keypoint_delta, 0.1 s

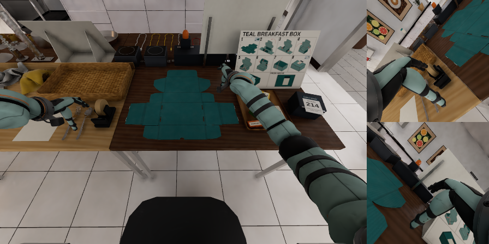R 195 446 594, -7 85 52, -11 -53 84, 81, tips 13 -10 103, 18 89 104, 3 90 105. L -377 393 299, 0 100 8, -1 8 -100, 81, tips 13 10 103, 18 -89 104, 3 -90 105. Base. Head 0 47. Camera 1350, 0 82 57, 100 0 0

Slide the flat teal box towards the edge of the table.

R500500500499500500499500499t500500500i500500500m500500500 L524501534502506519506491518
